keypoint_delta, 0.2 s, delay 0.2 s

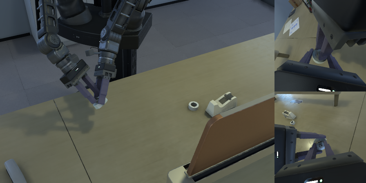R -153 788 894, 61 76 -24, -42 5 -90, 30. L -141 804 889, -17 70 -70, -42 59 69, 57. Camera 920, 1 65 76, 100 -1 0

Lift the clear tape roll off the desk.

R504502502484502469509499524 L500500500504494493495506507
